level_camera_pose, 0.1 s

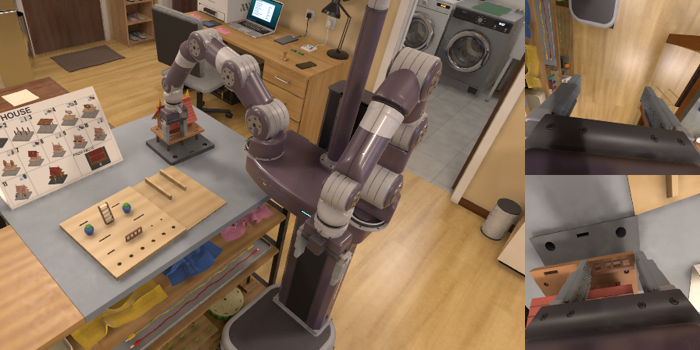R -249 914 1341, 2 100 -3, -72 -1 -69, 70. L 206 715 582, -1 100 0, 73 0 -68, 94. Base. Camera 1013, 7 63 78, 99 -11 0
R438729585502600497428499431070 L551679395499600500573500432094 B500500500

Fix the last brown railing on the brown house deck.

R438727585502600497428499431070
